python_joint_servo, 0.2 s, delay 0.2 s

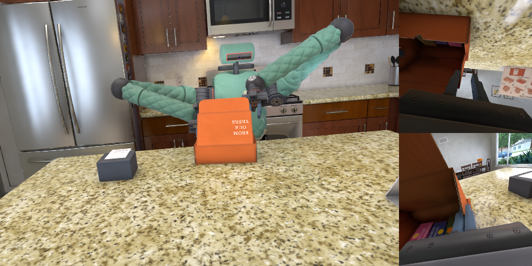R joints 112 47 -118 127 8 -73 106, 812 -166 1012, 99 1 -14, 1 -100 0, 2. L joints 137 32 -129 126 -129 58 99, 757 64 1069, 84 -8 -53, 15 99 8, 27. Torso joints 517. Base. Camera 1951 -4 1307, -96 -14 -24, -12 99 -8
right.servo_j([1.953, 0.824, -2.059, 2.214, 0.138, -1.277, 1.855])
right.gripper.move(0.002)
left.servo_j([2.395, 0.559, -2.245, 2.200, -2.254, 1.007, 1.736])
left.gripper.move(0.027)
torso.move(0.517)
base.move(0.000, 0.000, 0.000)

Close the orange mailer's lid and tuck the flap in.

right.servo_j([1.950, 0.824, -2.059, 2.210, 0.136, -1.274, 1.858])
right.gripper.move(0.000)
left.servo_j([2.518, 0.609, -2.298, 2.081, -1.670, 0.734, 0.914])
left.gripper.move(0.035)
